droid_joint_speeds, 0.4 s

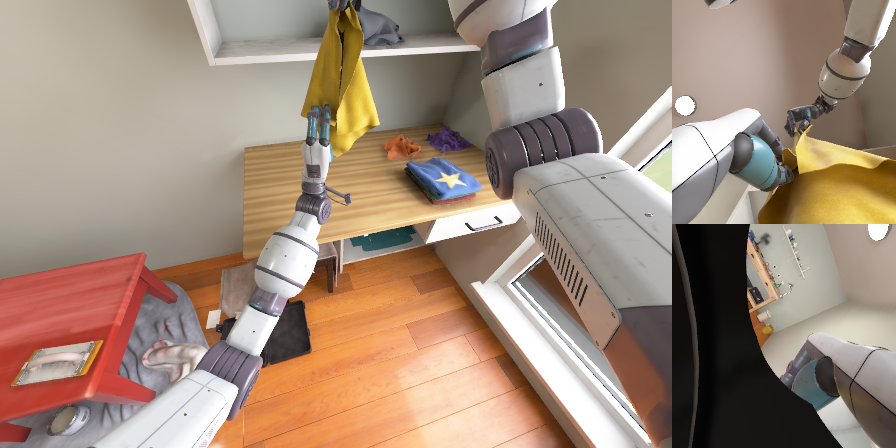R joints 112 14 -25 75 90 -98 -63, 812 2 1345, 40 36 -84, -39 90 20, 0, tips 20 43 154, 29 59 154, 5 58 153. L joints 57 4 -23 88 20 54 -19, 818 31 1136, 79 -10 60, 60 -9 -80, 0, tips 21 -47 154, 30 -66 156, 6 -62 155. Torso joints 399. Base. Head 0 46. Camera 229 0 1351, 69 0 -72, 0 -100 0

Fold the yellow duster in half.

[0.00, 0.00, 0.00, 0.00, 0.00, 0.00, 0.00, 1.00, 0.000, 0.000, 0.000, 0.000, 0.000, 0.000, 0.000, 0.000, 0.000, 0.00, 0.00, 0.00, 0.00, 0.00, 0.00, 0.00, 1.00, 0.005, -0.046, -0.017, -0.002, 0.029, -0.013, 0.000, 0.016, -0.008, 0.000, 0.000, 0.000, 0.000, 0.00, 0.00]
